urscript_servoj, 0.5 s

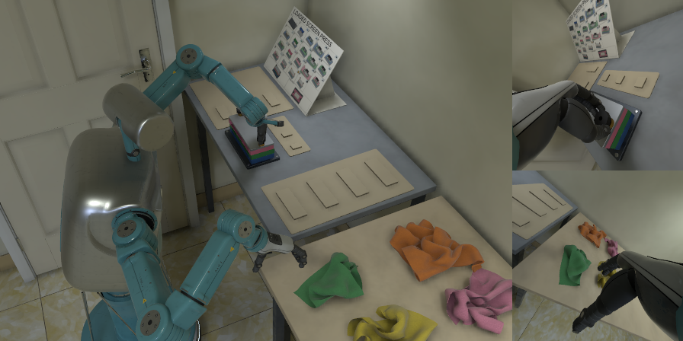R joints 123 84 -75 123 86 -87 39, 474 -370 194, 0 0 -100, 100 0 0, 96, tips 15 -12 123, 21 106 124, 4 106 125. L joints 142 28 -124 100 93 -98 136, 556 246 114, 0 0 -100, -24 -97 0, 25, tips 14 -26 124, 24 -66 126, 7 -66 125. Torso joints 159. Base. Camera 273 -1202 1318, 13 72 -68, 98 -20 -2
servoj([2.1414, 1.4623, -1.3014, 2.1419, 1.4968, -1.5229, 0.6759]) # right
rq_move(0) # right
set_thumb([0.015, -0.012, 0.123]) # right
set_index([0.021, 0.106, 0.124]) # right
set_middle([0.004, 0.106, 0.125]) # right
servoj([2.4707, 0.4923, -2.1660, 1.7529, 1.6261, -1.7172, 2.3794]) # left
rq_move(188) # left
set_thumb([0.014, -0.026, 0.124]) # left
set_index([0.024, -0.066, 0.126]) # left
set_middle([0.007, -0.066, 0.125]) # left
set_torso([0.159])
set_base([0.000, 0.000, 0.0000])

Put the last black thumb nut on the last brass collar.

servoj([2.1426, 1.4633, -1.3003, 2.1411, 1.4979, -1.5239, 0.6741]) # right
servoj([2.5006, 0.9132, -2.0983, 2.0878, 1.2712, -1.2341, 1.4027]) # left
rq_move(228) # left
set_thumb([0.017, -0.044, 0.119]) # left
set_index([0.022, -0.055, 0.122]) # left
set_middle([0.006, -0.059, 0.122]) # left
set_base([0.000, 0.000, -0.0003])
